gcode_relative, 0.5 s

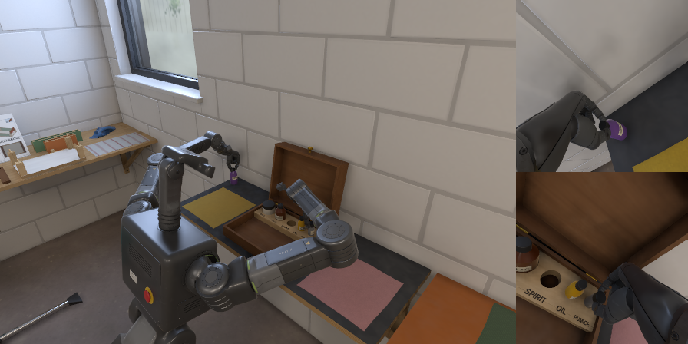R 589 -126 90, 1 0 -100, 100 1 1, 11, tips 16 28 124, 16 62 125, 7 45 63, -10 43 56, -22 42 51. L 689 475 89, 0 0 -100, -100 -1 0, 5, tips 15 -32 124, 16 -60 126, 7 -44 72, -10 -40 64, -21 -39 57. Base. Camera -272 -759 861, 60 65 -46, 72 -69 -3

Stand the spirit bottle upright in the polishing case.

T1 G91 G1 X0.7 Y0.1 Z0.9 A0.0 B0.0 C0.0 S0.0
T1 M100 (thumb) -2.2 -17.5 5.8
T1 M100 (index) -2.4 15.7 6.1
T2 G91 G1 X-0.5 Y-0.3 Z11.9 A0.0 B0.0 C0.0 S0.0
T2 M100 (thumb) 1.0 -0.8 0.7
T2 M100 (index) 0.8 1.2 -0.1
T2 M100 (middle) 0.1 -0.3 -4.5
T2 M100 (ring) 0.1 -0.4 -4.6
T2 M100 (little) -0.3 -0.9 -3.3
